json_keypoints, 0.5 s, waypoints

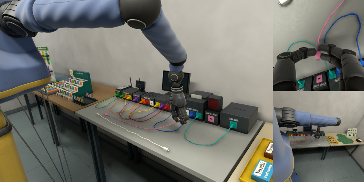R 503 -752 72, 5 -4 -100, 66 75 0, 7, tips 0 -17 159, 15 9 160, -15 16 160. Base. Camera -369 -1118 570, 77 56 -31, 57 -82 -9
{"arm": {"points": [497.0, -747.1, 191.9, 494.4, -762.3, 72.1, 512.3, -742.0, 72.2], "thumb": [0.0, -17.2, 158.6], "index": [15.2, 8.9, 159.9], "middle": [-15.2, 16.0, 160.1]}, "base": [0.0, 0.0, 0.000]}

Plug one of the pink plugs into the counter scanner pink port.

{"arm": {"points": [582.2, -850.4, 166.2, 589.6, -862.2, 46.6, 593.4, -842.6, 46.6], "thumb": [0.0, 2.6, 146.0], "index": [15.2, -8.0, 150.2], "middle": [-15.2, -1.0, 151.2]}, "base": [-0.1, 0.0, -0.001]}
